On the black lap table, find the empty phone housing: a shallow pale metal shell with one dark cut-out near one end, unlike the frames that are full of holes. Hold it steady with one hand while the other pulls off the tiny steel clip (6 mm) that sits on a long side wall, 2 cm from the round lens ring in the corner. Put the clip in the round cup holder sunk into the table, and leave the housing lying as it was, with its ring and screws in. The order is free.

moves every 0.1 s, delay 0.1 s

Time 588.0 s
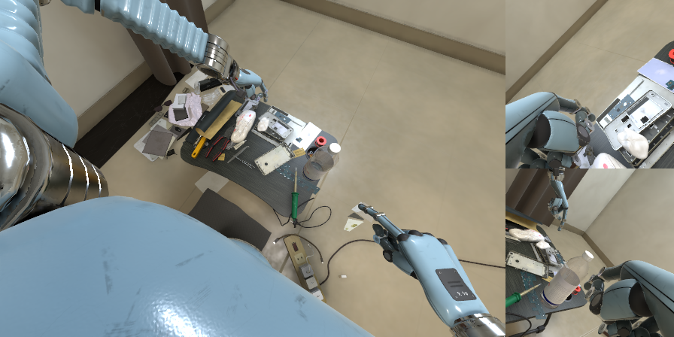C568 R567608248500600508493492599000t534619586i532667627m506563569r491558562l479558556e594510162 L491624362483597482433475430000t534381586i531333627m506438569r491442563l479442557e421521328

L465485472508503491500
L465488471507503491500
L465491470506503492500
L465493470506503493500
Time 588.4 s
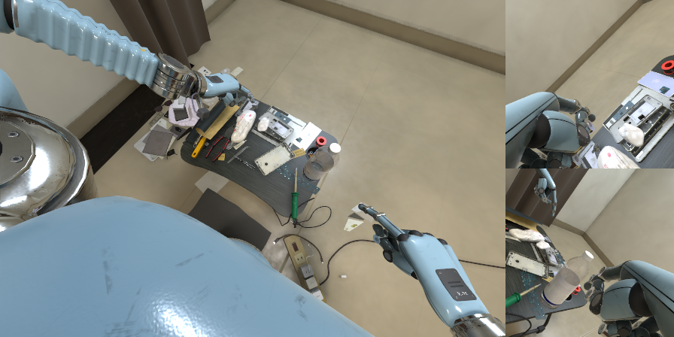C568 R567608248500600508493492599000t534619586i532667627m506563569r491558562l479558556e594510162 L477617350496600495427494431000t534381586i531333627m506438569r491442563l479442557e400518314

L465495469506503494500
L464496468505503494500
L464497468504502494500
L465498469504502495500e492488483
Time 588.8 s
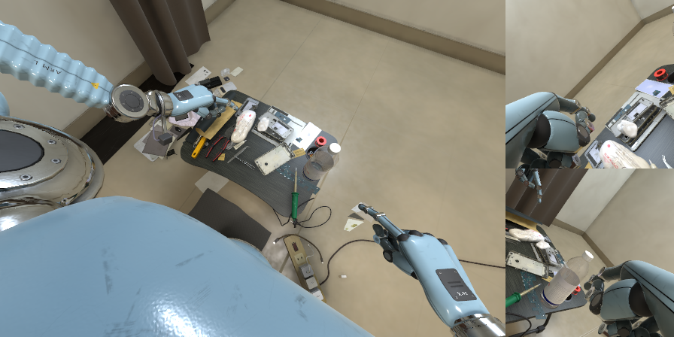C568 R567608248500600508493492599000t534619586i532667627m506563569r491558562l479558556e594510162 L462614337505600505425507435000t534381586i531333627m506438569r491442563l479442557e392510303

L470499473503502496500e494492487
L476499478502502496500
L482501484501501497500
L487501489501501498500
